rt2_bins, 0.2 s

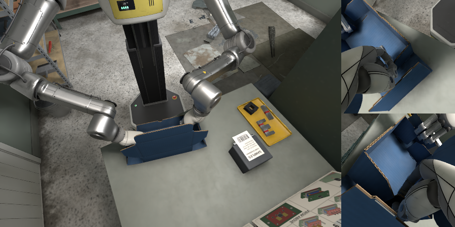R 615 -115 27, 27 0 -96, 1 100 0, 0, tips 18 43 122, 19 57 123, 7 50 66, -11 46 60. L 587 162 84, 11 48 -87, 13 86 49, 0, tips 27 -90 108, 24 -100 116, 5 -91 120, -15 -85 114. Base. Camera 896 -21 766, -51 9 -86, 22 97 -3

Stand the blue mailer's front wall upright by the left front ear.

0 128 128 128 128 128 128 255 128 128 128 128 128 128 128 128 128 128 128 128 130 128 121 128 128 128 255 128 129 127 128 128 128 128 128 128 128 128 128 128 128 128
